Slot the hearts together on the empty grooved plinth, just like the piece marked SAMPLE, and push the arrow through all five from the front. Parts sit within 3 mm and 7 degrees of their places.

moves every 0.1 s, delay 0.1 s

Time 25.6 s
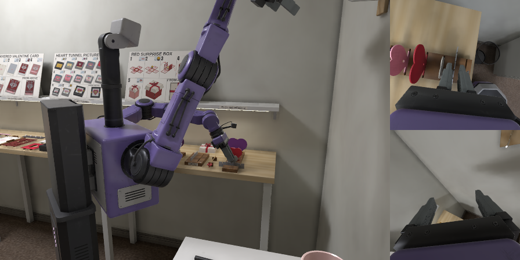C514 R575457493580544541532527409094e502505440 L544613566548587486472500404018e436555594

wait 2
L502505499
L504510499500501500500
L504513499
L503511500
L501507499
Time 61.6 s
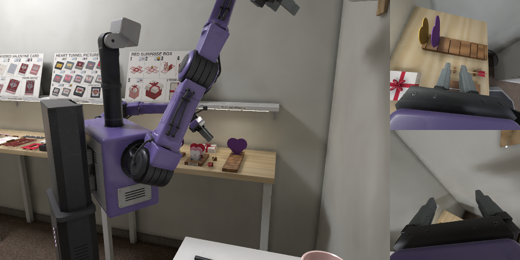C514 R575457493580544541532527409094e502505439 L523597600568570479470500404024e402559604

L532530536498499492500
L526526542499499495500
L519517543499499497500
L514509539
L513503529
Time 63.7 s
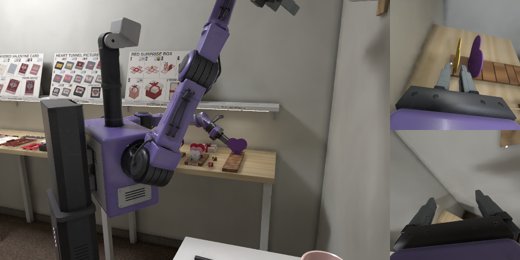C514 R575457493580544541532527409094e502505439 L552610620577559476471500404024e435572597

L520501494
L514500496
hold
hold
hold
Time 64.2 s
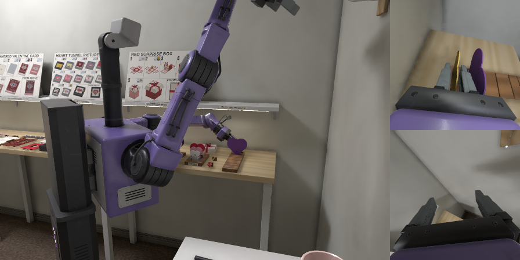C514 R576458493580544541532527409094e502505439 L561610617577559476471500404024e445573590

hold
hold
L500500500500500500476
hold
hold
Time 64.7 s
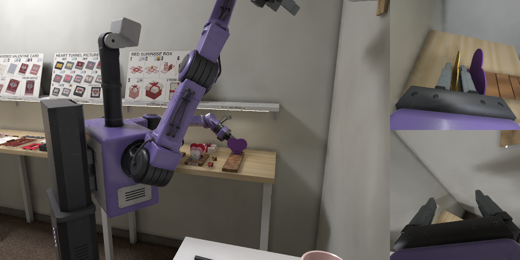C514 R576457493580544541532527409094e502505439 L561610618577559477471500404008e445573590

hold
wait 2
L498494501499500495500
L494488502498500492500
L485487504497500491500
L477489506498500493500
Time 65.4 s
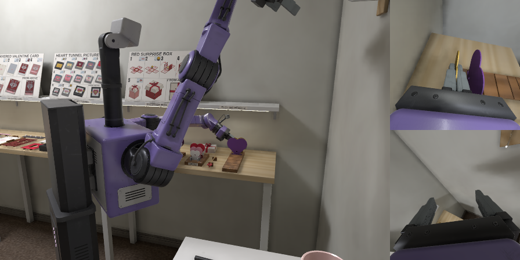C514 R576458493580544541532527409094e502505439 L561609618580555476471501404006e442573592

L466494506
L457497503
L447499498
L442498493499501501500
L442495485500501502500
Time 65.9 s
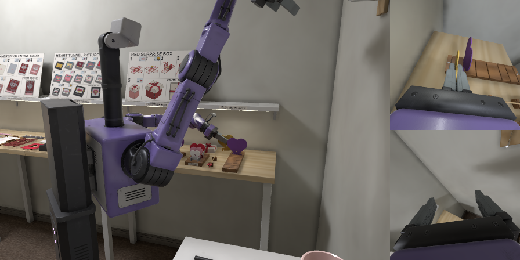C514 R576458493580544541532527409094e502505439 L542606619584549476472501404006e421573602

L450492475500501503500
L473489462501501504500
L499489453500501505500
L524491450501501505500
L538494453501501505500
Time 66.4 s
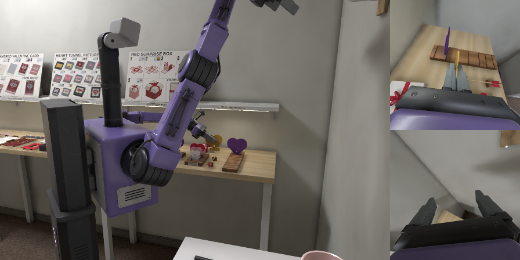C514 R575457493580544541532527409094e502505439 L528601605581554476471500404006e400569605

L545497459
L545498464501500503500
L539501470
L532502477
L520507486
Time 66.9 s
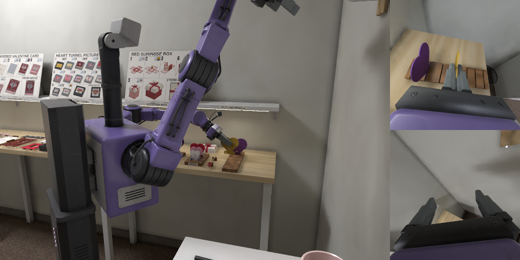C514 R576457493580544541532527409094e502505439 L547601587578558476470500404006e419563602

L511510493
L503510498
L501507500
L500505500500500501500
L500503500
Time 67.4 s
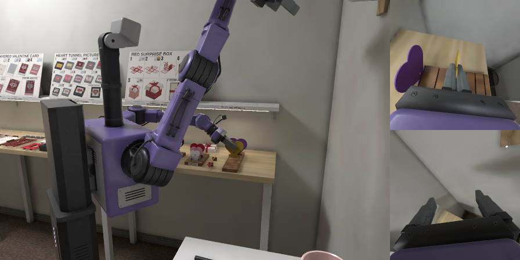C514 R575457493580544541532527409094e502505439 L551604585578558476471500404006e425564601

L500502500
hold
hold
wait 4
L499501500
L499502500
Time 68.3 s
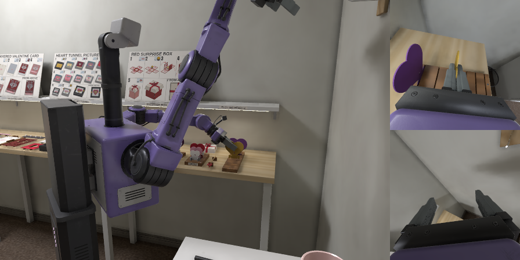C514 R575457493580544541532527409094e502505439 L551605585577559476471500404006e425564601

L499504500
L500505500
L500506500
L500506500
L500506500
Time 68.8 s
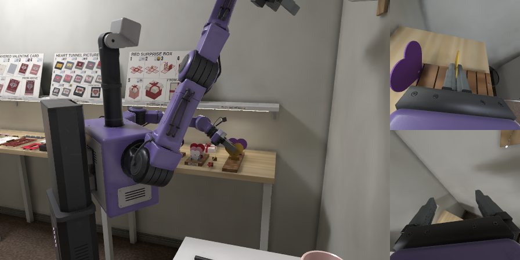C514 R575457493580544541532527409094e502505439 L551607585577559476471500404006e425565601

L500506500
L500506500
L500506500
L500505500
hold
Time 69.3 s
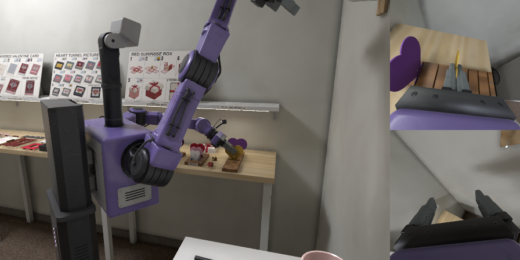C514 R575457493580544541532527409094e502505439 L551610585577559476471500404006e425566601

hold
L500501500500500500510
hold
L500501500
hold
hold
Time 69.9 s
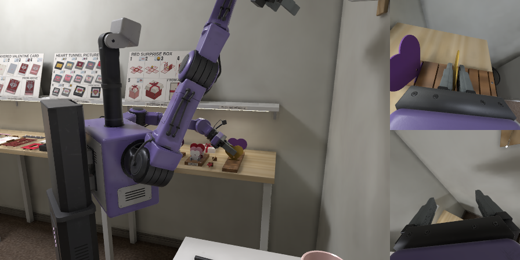C514 R575457493580544541532527409094e502505439 L551611585577559476471500404016e425567601

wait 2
L500498500502500505500
L500496500503500511500
L501493499505500517500
L501493500506499520500
L500492500507499521500
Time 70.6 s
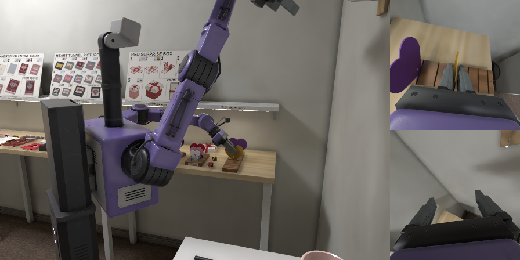C514 R575457493580544541532527409094e502505439 L551610585570568478471500404016e429562599

L500492500507500522500
L500492500507500522500
L500492500506500521500
L500493500506500517500
L500495500504500513500
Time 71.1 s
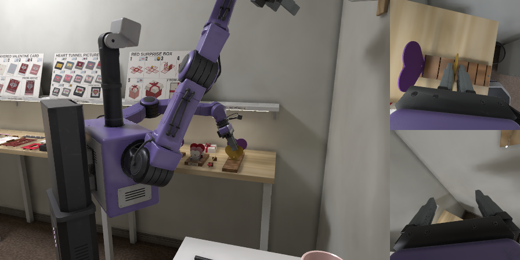C514 R576457493580544541532527409094e502505439 L551606585541590487471500404016e443552588

L500497500
L500499500501499503500
hold
hold
hold
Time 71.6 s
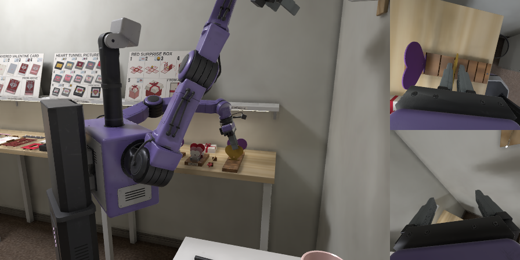C514 R575457493580544541532527409094e502505439 L551605585533594490472500404016e450550582

L500500500500501500485
hold
L500500500500500500500
hold
hold
hold
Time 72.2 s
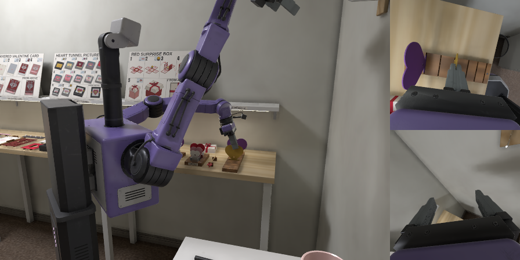C514 R575457493580544541532527409094e502505439 L551605585533594490471500404001e450550582

L499493500
L498485501
L490479503
L480478506
L463482512
L450487517
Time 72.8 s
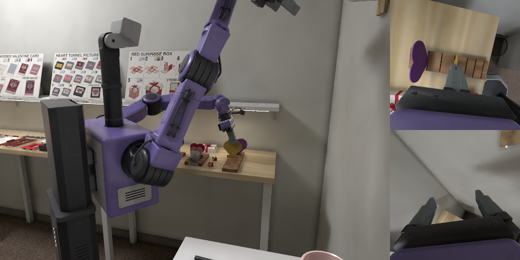C514 R576458493580544541532527409094e502505439 L548599585533594491471500404001e446547584

L441491521e442486528
L439492521
L440492520
L442493519
L450495517
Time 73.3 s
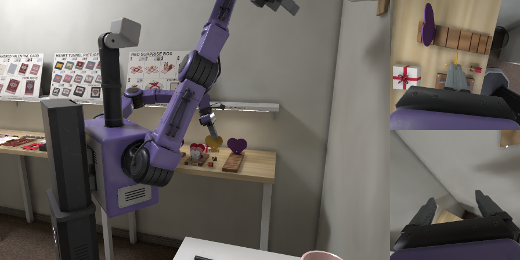C514 R575457493580544541532527409094e502505439 L523594594534594491471501404001e421541596

L459498514
L474504509
L486510505
L495511502
L498508500
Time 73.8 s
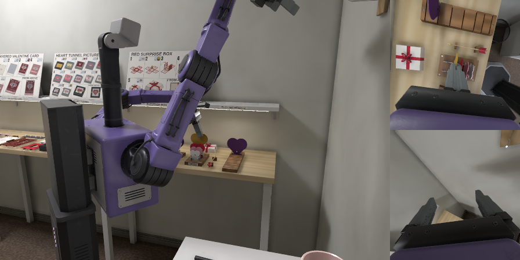C514 R575457493580544541532527409094e502505439 L507594600534594491471501404001e405543600

L499504500
L499503500
L500502500
hold
hold
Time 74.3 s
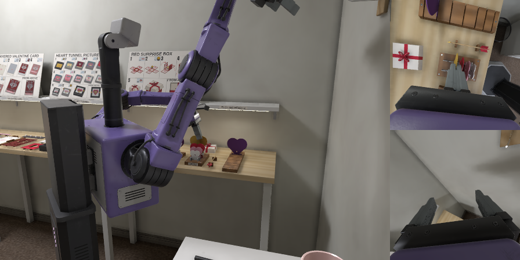C514 R575457493580544541532527409094e502505439 L506596600533594490471500404001e404544600

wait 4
L500501500
L500503500
L500504500
L500505500
L500506500
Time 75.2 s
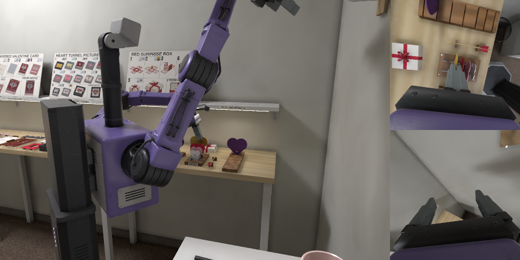C514 R575457493580544541532527409094e502505439 L506597600533594490471500404001e404544600

L500507500
L500507500
L499506500
L499506500
L500505500
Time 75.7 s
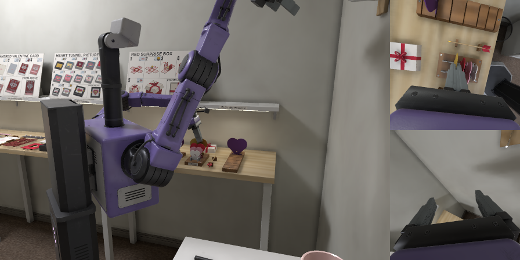C514 R575457493580544541532527409094e502505439 L507600600533594490471500404001e405545600

L500505500
hold
hold
hold
L500501500500500500510
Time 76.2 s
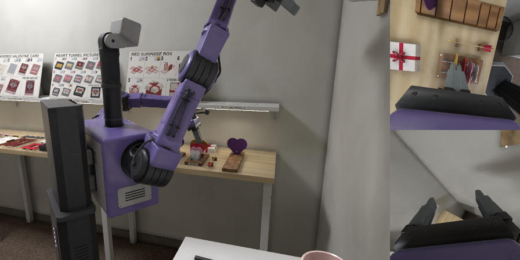C514 R575457493580544541532527409094e502505439 L506602600533594491471500404001e404546601

L500501500500500500508
hold
hold
L500499499
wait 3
L500491500
L501483499
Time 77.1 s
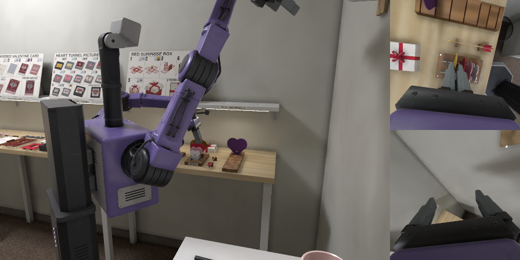C514 R575457493580544541532527409094e502505439 L506602600533594490471500404009e404546601

L509477496499500496500
L519479492497501492515
L531489490495501486500
L538501492494500481500
L540511497493500478500
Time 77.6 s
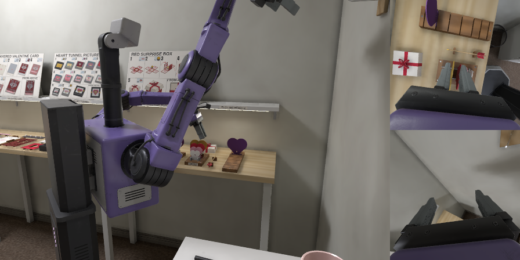C514 R575457493580544541532527409094e502505439 L511594598539591488471500404024e406545600

L537516504493500477500
L533519516493500477500
L530520527493500478500
L525520535494500480500
L521518537495499482500
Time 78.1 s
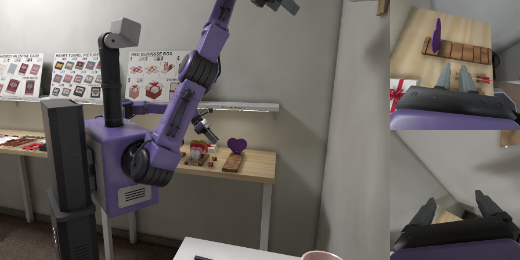C514 R575457493580544541532527409094e502505439 L529601601568570478470499405024e408557603

L518514530497499487500
L517509519498499491500
L513505508
L509502502
L505500500
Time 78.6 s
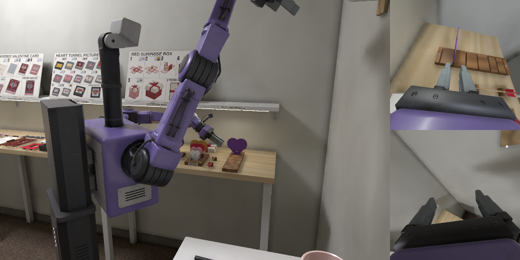C514 R575457493580544541532527409094e502505439 L538607612580555475470500404024e413568604

L503500499
L502500499
hold
hold
L500500500
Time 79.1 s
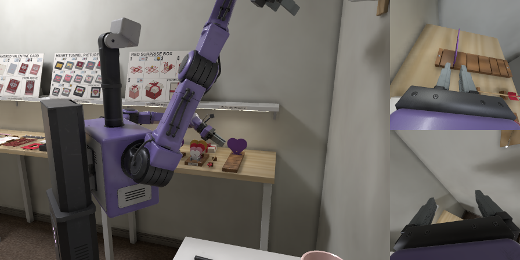C514 R575457493580544541532527409094e502505439 L539607612580555475471500404024e415568604

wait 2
L508500498
L516501495
L526501492
L531502491
L534501490
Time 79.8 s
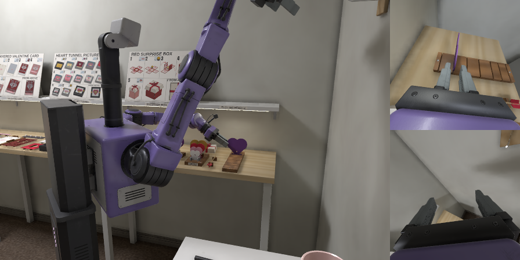C514 R575457493580544541532527409094e502505439 L546607610580555475471500404024e420569603

L534502490
L529501491
L523501493
L517500495
L512501497
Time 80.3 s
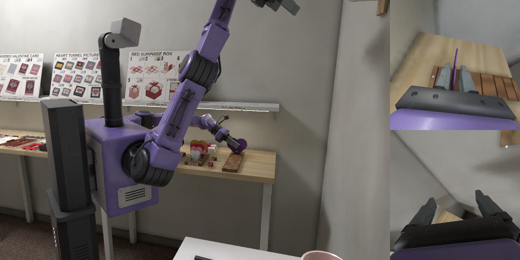C514 R576458493580544541532527409094e502505439 L558608606580555475470500405024e434570597

hold
L502500499
hold
L500500500
hold
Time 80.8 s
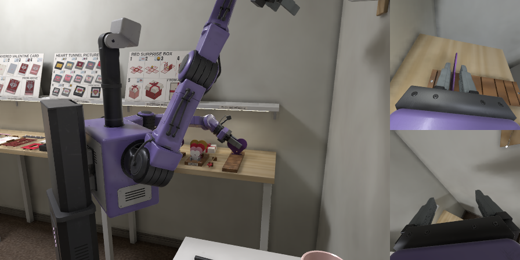C514 R575457493580544541532527409094e502505439 L561608605580555475471500404024e437570595

L500500500500500500476
hold
hold
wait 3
L497494501499500496500
L493488502498500492500
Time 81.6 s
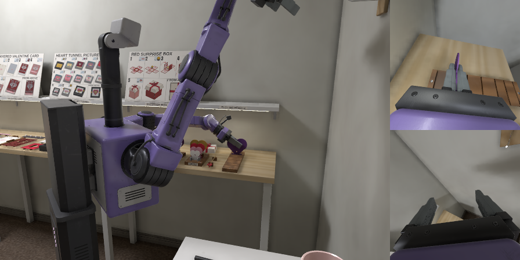C514 R575457493580544541532527409094e502505439 L561608606580555475471500404006e437570595

L486487505497500491500
L481489503498500493500
L482491490499500498500
L487491473500500502500
L494489458501500505500
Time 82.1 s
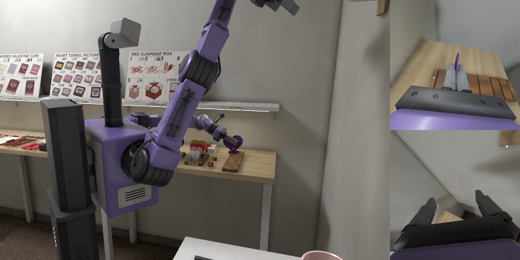C514 R575457493580544541532527409094e502505439 L556604607585546475471500404006e427572600

L500489452502500506500
L503490454502501506500e505470495
L503494462502501505500e508472493
L501502476501500503500e507483495
L500509488e504496498
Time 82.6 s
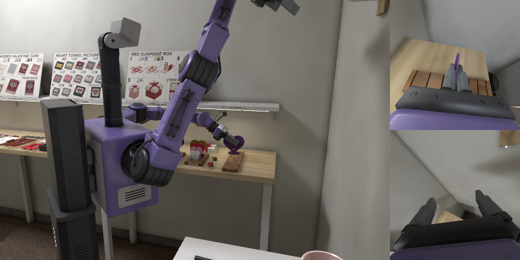C514 R576457493580544541532527409094e502505439 L555599587581553475471500404006e427560599

L500510497
L500508500
L500504500
L500503500
hold
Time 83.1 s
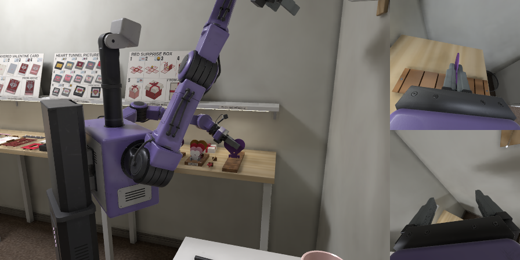C514 R576458493580544541532527409094e502505439 L555602584581554476471500404006e427559599

L500501500
hold
hold
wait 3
L499501500
L499503500
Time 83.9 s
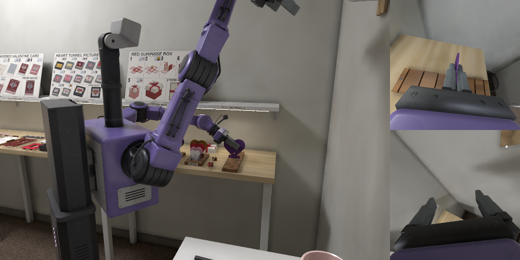C514 R575457493580544541532527409094e502505439 L555603584581554476471500404006e428559599

L499505500
L499506500
L500506500
L500506500
L500506500
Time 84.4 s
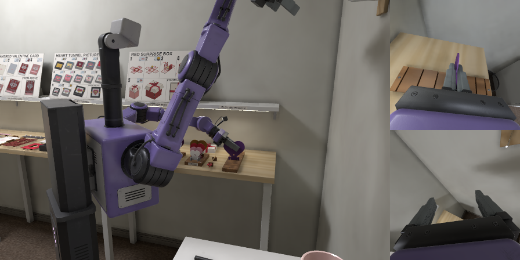C514 R575457493580544541532527409094e502505439 L555605584581554476471500404006e427560599

L500506500
L500506500
L500506500
L500505500
hold
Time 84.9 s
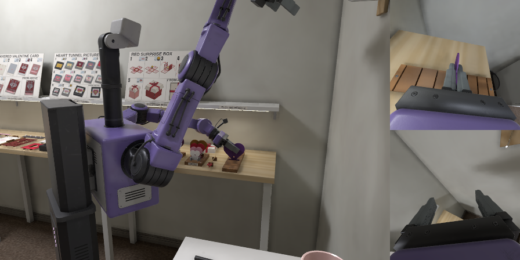C514 R575457493580544541532527409094e502505439 L555608584581554476471500404006e428562599

hold
hold
L500500500
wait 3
L500500500500500500510
L500500500500500500509
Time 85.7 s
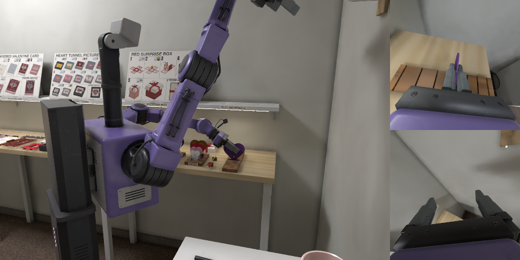C514 R575457493580544541532527409094e502505439 L555608584581554476471500404011e428562599

hold
L500500500
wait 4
L499498500501500506500
L498496501503500511500
L498493501505500516500
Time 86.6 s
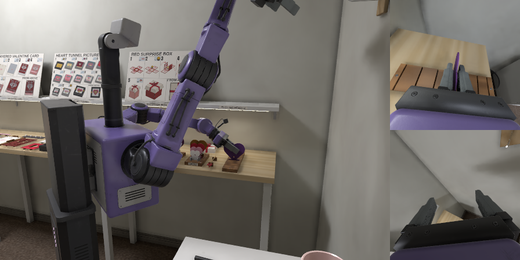C514 R575457493580544541532527409094e502505440 L554608584580555476471500404015e428561599

L497492500506500519500
L497491501506500521500
L496491501506500521500
L496491501506500521500
L497491501506500520500
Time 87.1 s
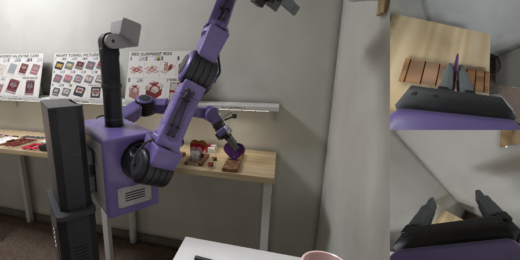C514 R575457493580544541532527409094e502505439 L553604584558580482471500404015e437550592

L497492500505500516500
L498495500504500512500
L499496500502500507500
hold
hold
